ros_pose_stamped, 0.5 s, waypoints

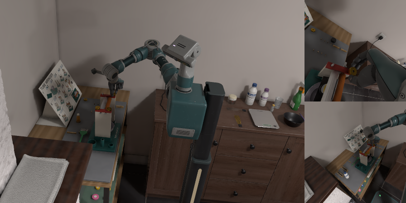R 421 -336 260, -2 -1 -100, -20 -98 1, 23, tips 16 28 125, 24 65 125, 6 66 126, -11 43 56, -22 42 51. Base. Camera 209 1233 1194, -1 -85 -52, -99 -5 10
pose: {position: {x: 0.4209, y: -0.3365, z: 0.2604}, orientation: {x: 0.995, y: -0.099, z: -0.008, w: 0.005}}
gripper: {position: 0.0231}
thumb: {thumb_x: 0.0156, thumb_y: 0.0278, thumb_z: 0.1245}
index: {index_x: 0.0235, index_y: 0.0654, index_z: 0.1254}
middle: {middle_x: 0.0063, middle_y: 0.0663, middle_z: 0.1256}
ring: {ring_x: -0.0105, ring_y: 0.0426, ring_z: 0.0557}
little: {little_x: -0.0220, little_y: 0.0416, little_z: 0.0507}
base: {forward: 0.0000, left: 0.0000, turn_left: 0.000}

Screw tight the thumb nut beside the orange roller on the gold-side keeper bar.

pose: {position: {x: 0.4189, y: -0.3376, z: 0.2604}, orientation: {x: 0.909, y: 0.417, z: -0.007, w: 0.002}}
gripper: {position: 0.0294}
thumb: {thumb_x: 0.0156, thumb_y: 0.0254, thumb_z: 0.1245}
index: {index_x: 0.0235, index_y: 0.0678, index_z: 0.1254}
middle: {middle_x: 0.0063, middle_y: 0.0694, middle_z: 0.1257}
ring: {ring_x: -0.0106, ring_y: 0.0423, ring_z: 0.0575}
little: {little_x: -0.0217, little_y: 0.0411, little_z: 0.0527}
